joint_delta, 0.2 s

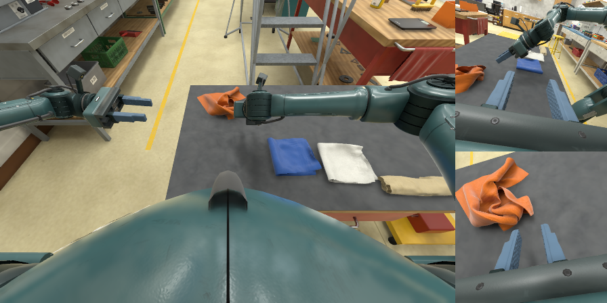R joints 81 27 -102 99 -147 69 90, 573 -73 884, 70 1 -71, 0 -100 -1, 31. L joints 83 66 -107 85 2 70 -113, 458 224 994, 0 -100 -10, -100 0 0, 49. Torso joints 381. Base. Head 0 54. Camera 102 0 1299, 58 0 -81, 0 -100 0

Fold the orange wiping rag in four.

R483505488493445473512500 B500500500
